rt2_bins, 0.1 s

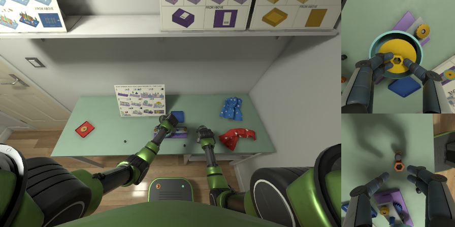R 467 -228 862, 0 0 -100, -98 19 0, 38, tips 0 -28 145, 12 27 146, -12 27 147. L 540 47 895, 1 2 -100, 77 64 2, 19, tips 0 19 145, 12 -18 147, -12 -17 146. Base. Head 0 57. Camera 103 -1 1795, 54 0 -84, 0 -100 0

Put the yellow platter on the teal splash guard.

0 128 128 128 128 128 128 178 128 128 128 128 128 128 128 128 128 128 129 127 126 130 128 246 128 128 128 128 128 128 128 128 128 128 128 128 128 128
